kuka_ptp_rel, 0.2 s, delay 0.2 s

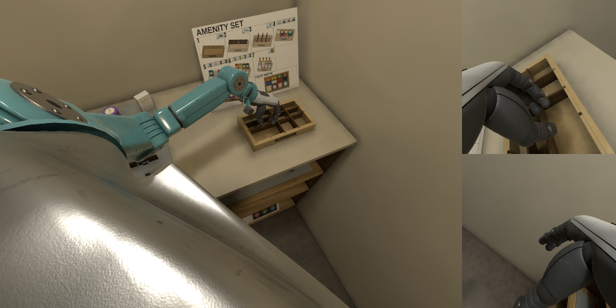R joints -44 -10 17 104 -5 -21 16, 139 -320 732, 0 0 -100, 88 -48 0, 96, tips 15 -12 123, 21 106 124, 4 106 125. L joints 26 30 -18 84 51 -60 -10, 530 249 925, -2 -20 -98, -93 37 -6, 22, tips 15 -28 124, 24 -65 125, 7 -65 125. Torso joints 428. Base. Head 40 58. Camera 86 44 1470, 40 34 -85, 65 -76 0

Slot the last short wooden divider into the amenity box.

L: PTP_REL {A1 -4.01, A2 4.97, A3 1.80, A4 2.52, A5 7.80, A6 -1.98, A7 -9.92}
L: GRIP(22.4)
